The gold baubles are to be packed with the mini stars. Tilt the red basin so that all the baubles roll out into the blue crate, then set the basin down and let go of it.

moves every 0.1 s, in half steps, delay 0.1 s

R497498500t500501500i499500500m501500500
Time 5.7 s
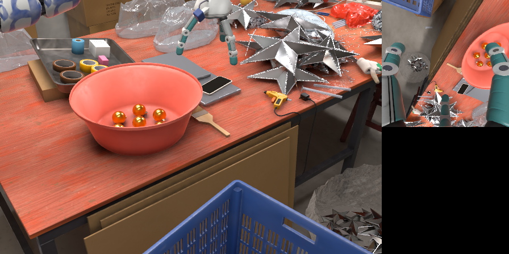C535 R515614496500600500440500580142t500418647i571541647m429541647e460551461

R498504506t500512500i490494500m510494500e508496496
R500516516502498501500e516492493
R502538528505494504500t500510499i491495499m509495499e525490489
R504562542508490506500t500507499i491495499m509495499e534502500
R502582554512490508500t500506500i490495500m510495500e531522510
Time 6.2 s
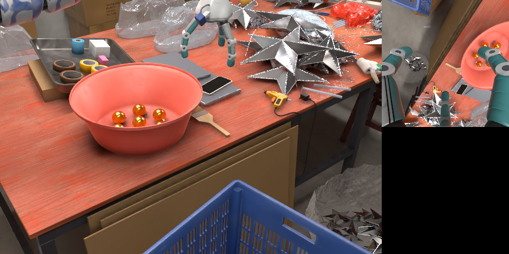C535 R516618499498600501439498579120t500431647i559534647m441534647e462550461

R490596562514488509500t500505500i490494500m510494500e522548524
R477604564514486509500t500506500i495497500m505497500e512560529
R463608563514486509500t500507500i496497500m504497500
R455608559512486508500t500503500i499499500m501499500
R446604554512486508500t500503501i489494500m511494500
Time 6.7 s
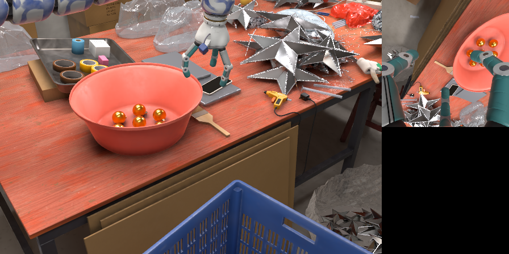C535 R513640512490599509432486572097t500442646i548528647m452528647e467558465

R440604552512486508500t500501500i499500500m501500500
R436600548511486509500t500503500i497498500m503498500
R441588539509488508500t500503500i504502500m496502500
R456564531506490505500t500502500
R470540520
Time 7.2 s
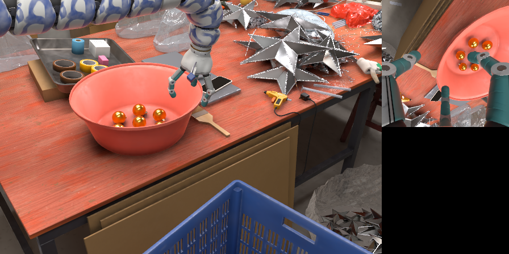C535 R501662522482597515427476564090t500445647i545526647m455526647e464573471

hold
hold
hold
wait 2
R496498502
R493496502
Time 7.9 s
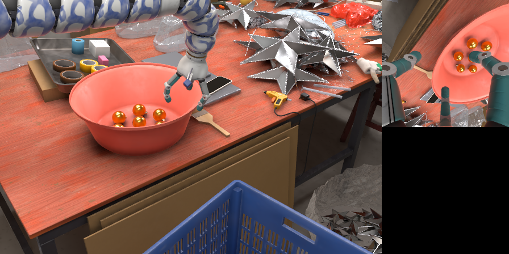C535 R498665524481597516426475562092t500445647i547527647m453527647e463576472

hold
hold
hold
R495508503
R492522506
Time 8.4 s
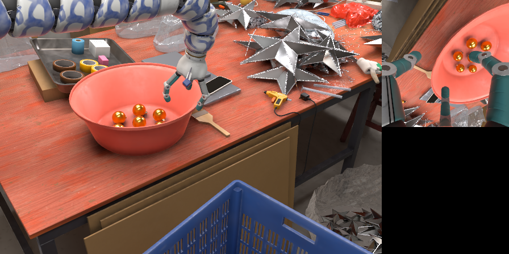C535 R498665524481597516426475562092t500445647i547527647m453527647e463575472

R486546514
R485566518
R482580519
R483584517
R483582511
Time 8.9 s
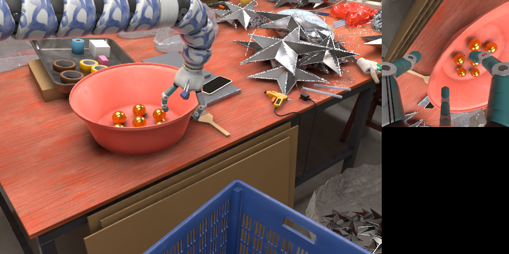C535 R495678527480597516426475562092t500445647i547527647m453527647e462582476

R484578510
R489572507
R493562505
R495544503
R496528499
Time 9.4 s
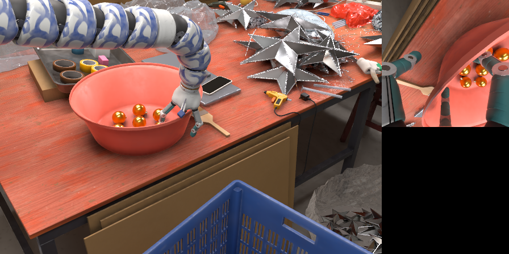C535 R493694529480597516426475562092t500445647i547527647m453527647e460594481

R496512499
R497504500
hold
hold
R497498500
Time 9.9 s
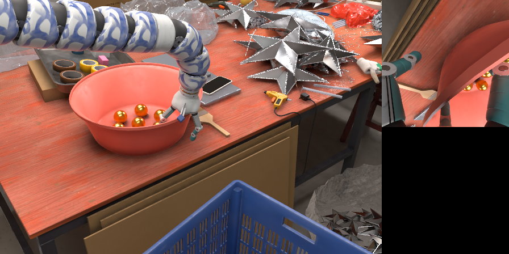C535 R493697529481597516426475562093t500445647i547528647m453527647e460597482

Rt500511500
Rt500518501
Rt500514503
Rt500523496
Rt500529489
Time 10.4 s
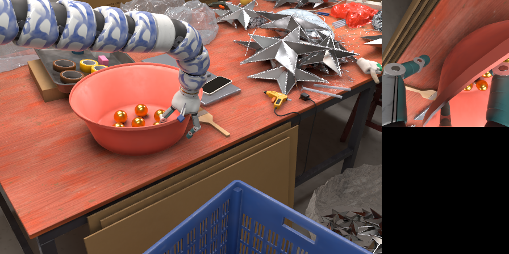C535 R493697529481597516426475562082t500462649i547528647m453527647e460597482

Rt500528488
Rt500523487
Rt500519488
Rt500517489
Rt500515491
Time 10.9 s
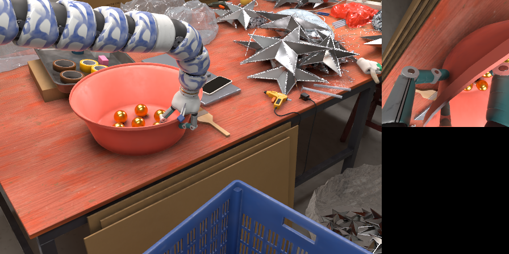C535 R493697529481597516426475562057t500500632i547529647m453528647e460597482

Rt500514491
Rt500514490m501497500
Rt500515487i500494500
Rt500516482i499493500
R497496500t500517476m502493500
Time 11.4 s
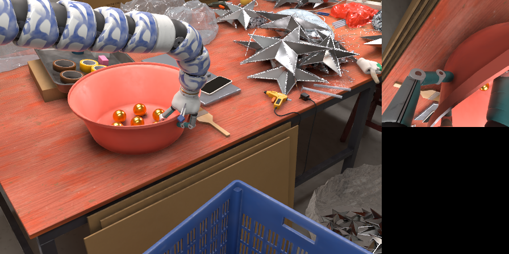C535 R493697529481597516426475562066t500508631i547534646m453534646e460597482

R497488500
R497478500
R496454499
R496432499
R498406496
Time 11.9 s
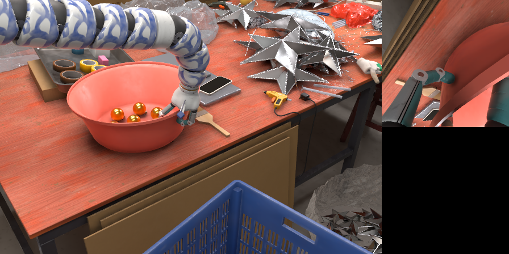C535 R494693529482597515425477562068t500509628i546536646m453536646e460595481

R500390494m500490501e503440471
R506376487e507440467
R512374479503504505500
R523382464505506504500i501491501
R531394448503508505500
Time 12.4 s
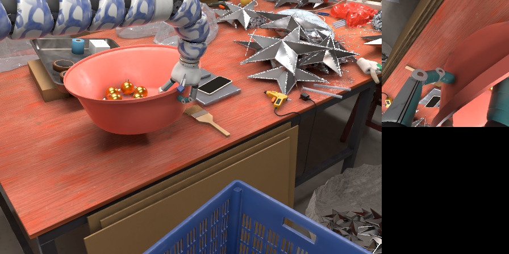C535 R495670527484598514425479563068t500509628i546536646m454536645e460579475

R541414430503510505500
R551434418502512504500
R556456409502514504500
R556468409502512501500
R546480424503510503500
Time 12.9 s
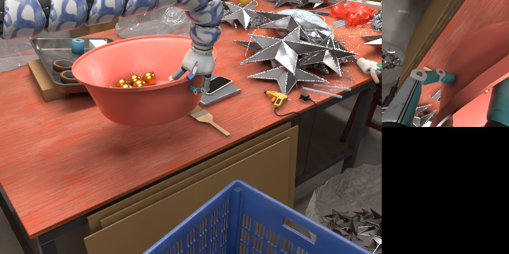C535 R505655510486598513431481569068t500509628i546536646m454536645e462569463

R532486443503508503500
R517490470
R506492487
R500494497506500505500
hold
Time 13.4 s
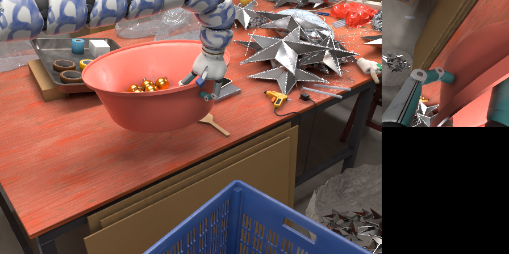C535 R511654500488598513433482573067t500508628i546536646m454536646e465568455

R496494502508500506500
R494494500
hold
R496494499506500505500
hold
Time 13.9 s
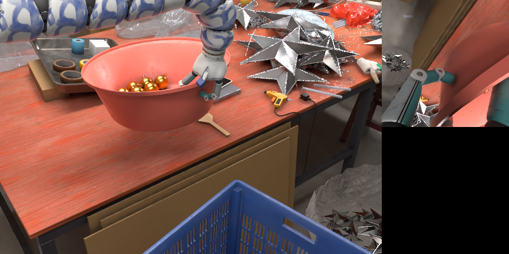C535 R511654501487598514434480572068t500509628i546536646m454536646e466569455

R501492493506502505500
R505488478
R517478452503506503500
R532466422502510501500
R544458398500514503500
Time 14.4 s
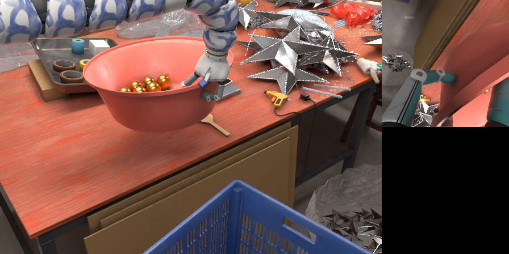C535 R513652496488598515435481574068t500509628i546536646m454536646e466568452

R549454387499516502500
R548452384499516502500
R547452383498516499500
R544452380498514499500
R540454379498514499500
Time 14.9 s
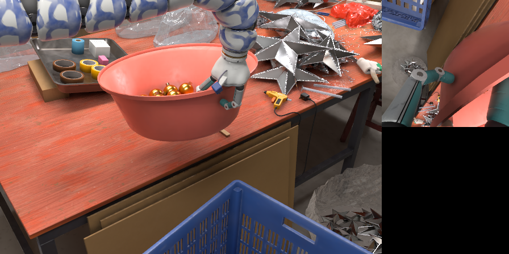C535 R524643471492599512444486581067t500508628i546536646m454536646e469563438

R536454376497514500500
R532454375496516499500
R529454375496516499500
R526454376494516498500
R525454374494514498500
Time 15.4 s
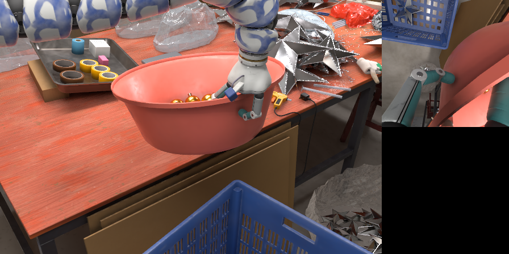C535 R533634444496600506453493588068t500509628i546536646m454536646e471557423

R522452375494514498500
R519452375494514498500
R515452377494516498500
R512452374491516498500
R508452373491516498500
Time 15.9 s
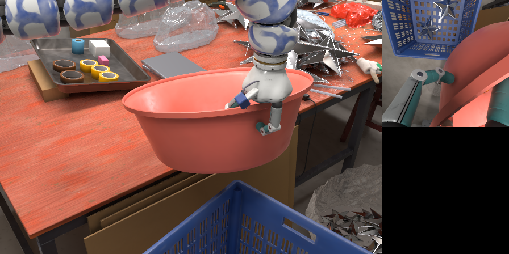C535 R538625417500600498462502593067t500508628i546536646m454536646e472551410

R506450372490516497500
R502448374490514497500
R499448374487514497500
R495448376486514498500e493472450
R495450376484516497500e492472454
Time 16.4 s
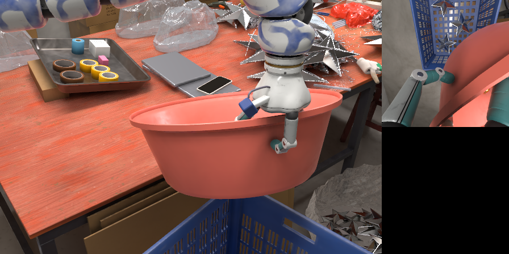C535 R539616388503599486473514595068t500509628i546536646m454536646e471543397

R494450377481516497500
R491452374477516496500
R487462376473516495500
R485474385465516494500
R485486401461514496500e492492504
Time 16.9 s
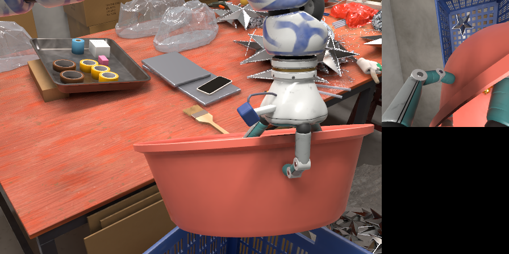C535 R538607360504594466486534593068t500510628i546536646m454536646e469535388

R489492423459510496500
R491494445459508496500e498532533
R495494469459506496500e504528548
R496490492459504496500e506534558
R498480512457504498500e507532566
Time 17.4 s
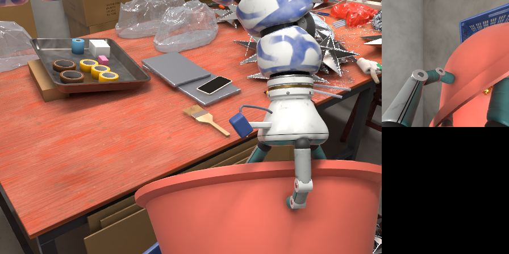C535 R537606345504578438493562578069t500509628i546536646m454536645e469536393

R496472533460502498500e507534572
R496468551463502497500e509524579
R495468564466502497500e511516583
R496468573467502498500e516510589
R495470577467502498500e522504595
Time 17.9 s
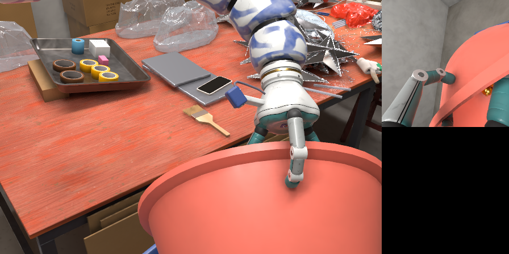C535 R537600352504556417496583556070t500510628i546537646m454537645e469541409

R494476576469502500500e525508594
R493480573469502500500e525518592
R496488573467502498500e524536589
R499492572467502498500e526548587
R499496572467502498500e526556587
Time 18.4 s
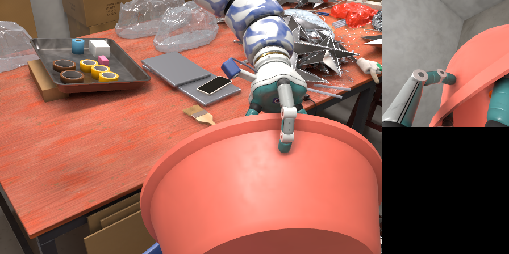C535 R537596367503535406497594535072t500512627i546538645m454538645e473544428

R495504571467500498500e523566585
R496508573466498500500e520574585
R496506573466498500500e517578585
R491510579464498499500
R489512585463496497500
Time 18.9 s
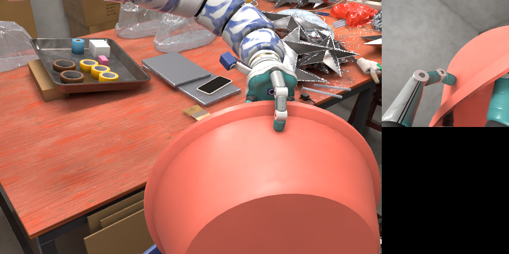C535 R537596383502511401497599511073t500512626i546539645m454539645e476556446

R483512588463496497500
R481506591463494497500
R478506588464494499500
R479504574470496498500e488580579
R482498555476498498500e499556567
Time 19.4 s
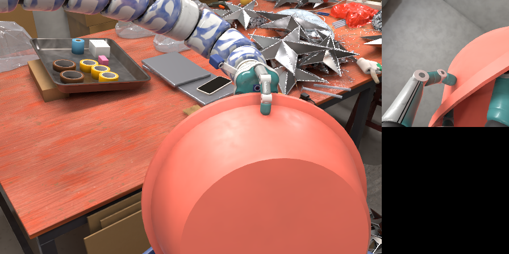C535 R534599401507485401499599485074t500512626i546540645m454540645e475572463

R487494531e504534545
Re501528524
R493498502e503518505
R494496500496498499500e504516501
R494496500494498498500e506516500
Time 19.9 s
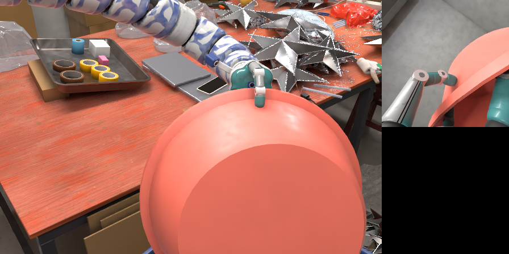C535 R533599407506478403500598478075t500513625i546541645m453541645e474578472

R497494495e508512496
R501492477503502497500e512490489
R506490453513504498500e522464474
R512486427524504499500e532428453
R515484408533504502500
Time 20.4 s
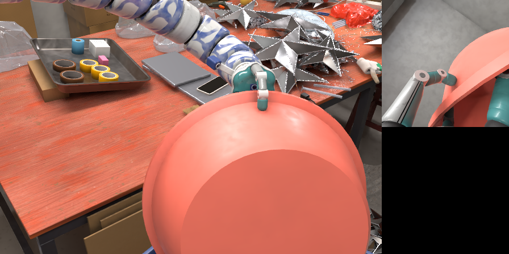C535 R534599402506481402501598481074t500512625i546541645m453541645e476574471

R513484404537504503500
R508478407538504501500
R501480412538502501500e521378429
R498476412541502501500e510382417
R492482407541502501500e499390408
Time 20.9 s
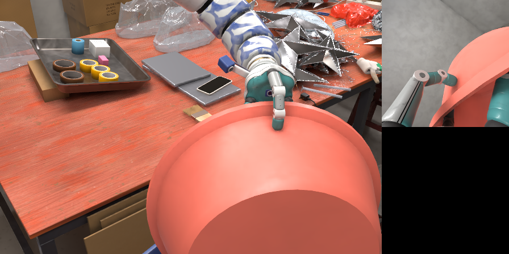C535 R537597382503509400499600509075t500513625i546541645m453541645e483550458

R492486410541500501500e493406405
R494490427534500500500e492426420
R495496444527500502500e490456428
R498498456520500501500e485480435
R497500461520500501500e478496427
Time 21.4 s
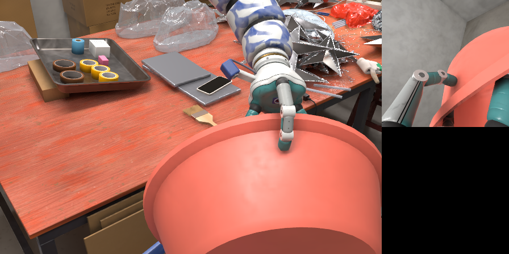C535 R537596366503535406499594535075t500513625i546541645m453541645e482530441

R495504456521498500500e473500420
R496508449527496502500e472494409
R496516439533496502500e476492396
R497522432537498503500e474500379
R500528435538498501500e471518370
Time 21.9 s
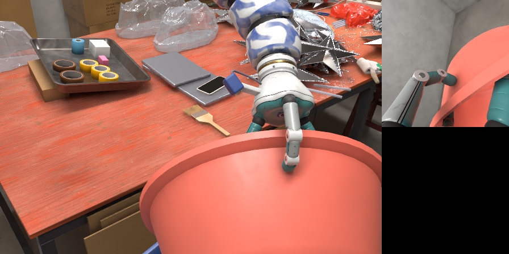C535 R537599355504551414497586551074t500512625i546540645m454540645e477528424

R498526443534498500500e470524383
R500516460525496498500e479522414
R498506477516498500500e489512448
hold
hold
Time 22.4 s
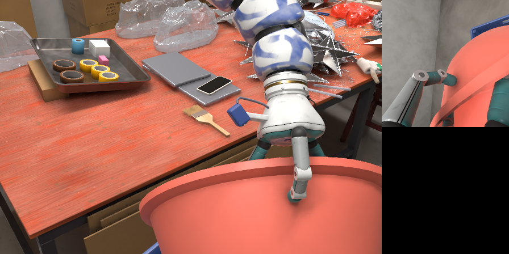C535 R537605346504567426496575567074t500513625i546540645m454540645e472532403

R497494500504500498500
hold
R496494502
hold
R496494502504500501500
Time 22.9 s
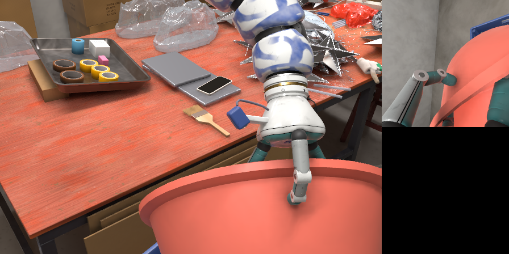C535 R537605345504568426496574567073t500512625i546540645m454540645e471532402

R496496502510498501500m500487501e498510480
R496498502517498501500e493518465
R496500502527498502500e484528450
R493500505536498501500
R496500515543496502500
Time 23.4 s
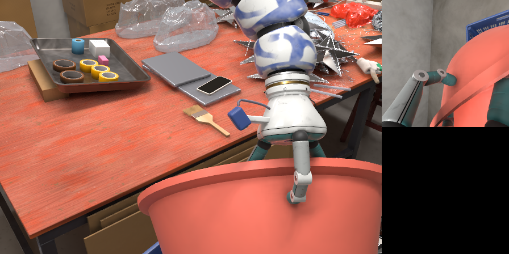C535 R537605346504574433495567574073t500512625i546540645m454540645e470534398

R497498529547494503500
R500496552549490504500
R504500576547488506500
R505506599545486506500
R505516615542484506500e516506506
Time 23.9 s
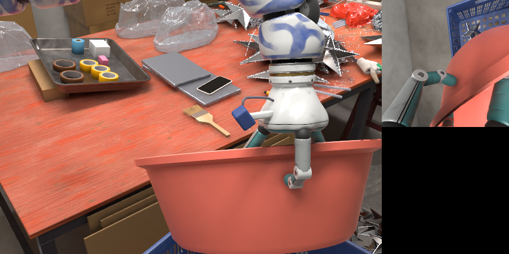C535 R538606356505591460489541591073t500512625i546540645m454539645e467536389

R506524623537484505500
R502532622532484506500
R498540624529484506500e515498523
R496540622526484506500
R493538623525486505500
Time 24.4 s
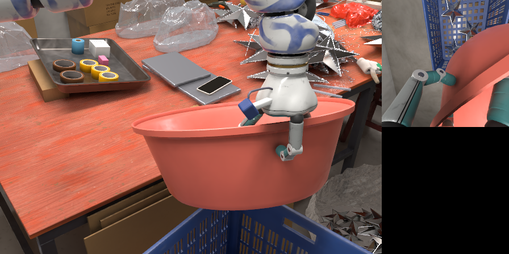C535 R540614382504598481476520595071t500511625i546539646m454539645e469538393

R494536625523484504500
R491538626522484505500
R488538626520484507500
R485538626520486507500
R482536624519486506500
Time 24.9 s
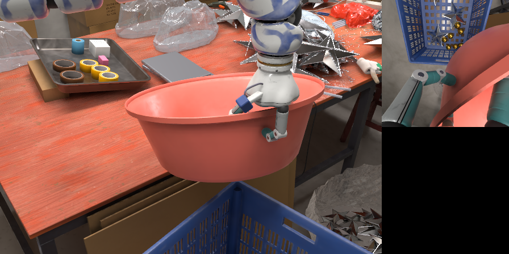C535 R538623410502600494465507593071t500511625i546539646m454539645e471542403

R479534621519486506500
R475534623518486507500
R472536623518486507500
R468536625515486507500
R466534621515486507500
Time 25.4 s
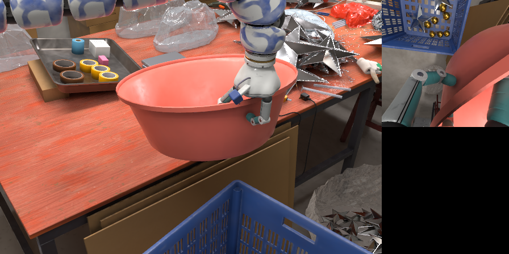C535 R534632437499600503455497589071t500511625i546539646m454539645e472550416

R463532621515484507500
R460532621515484507500
R458534621513484506500
R456534620512486508500m499489501
R455536619512486508500e497544566
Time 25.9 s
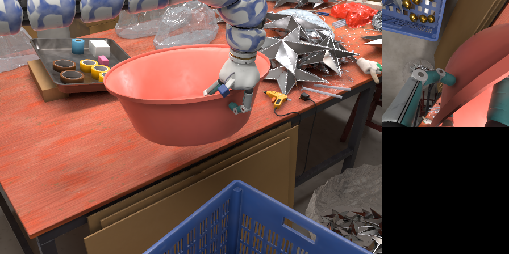C535 R527641463495599509445490583070t500510625i546538646m454538645e471556430

R453538617512486508500e496546567
R450540615512486508500e494544566
R447536615510486506500e491540566
R443534614510486506500
R439530616510484506500
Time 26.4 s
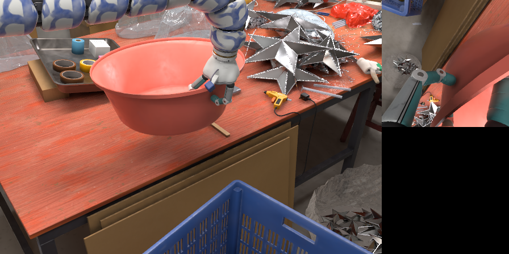C535 R517650488490599513438484576071t500511625i546538646m454538645e469563445

R436524613509484508500
R431522612509484508500
R430522611509486508500
R431532604508486506500
R433548598508486506500
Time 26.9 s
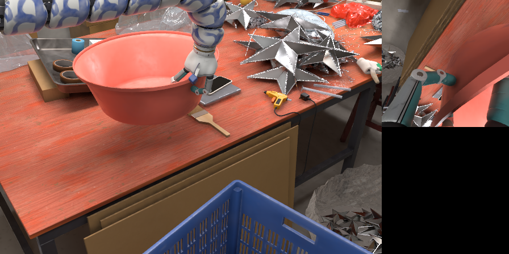C535 R504657513485598515430479568071t500511625i546538646m454538645e464568461

R443572580506488505500
R457592563506492505500
R472602542
R482602524505498504500
R490594512505498504500
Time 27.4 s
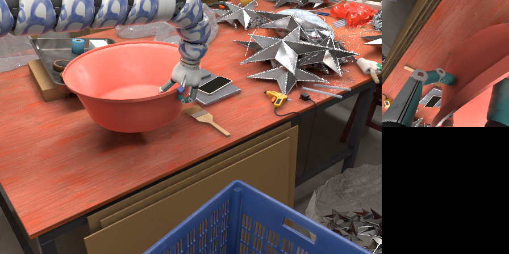C535 R494675528482597515426477563070t500510625i546538646m454538645e461578475

R495584503
R498568499
R500556497
R500542497
R497534497
